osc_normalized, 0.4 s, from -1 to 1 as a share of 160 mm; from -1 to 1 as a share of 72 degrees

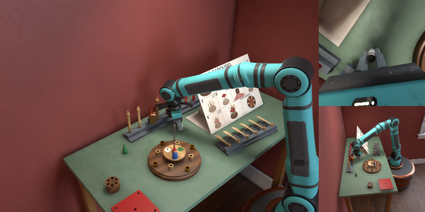R 664 151 18, -14 -16 -98, -77 64 0, 22. Camera -178 1022 961, 63 -55 -56, -68 -74 -4

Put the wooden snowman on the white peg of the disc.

[-0.073, 0.134, 0.327, 0.005, -0.006, -0.112, 0.99]
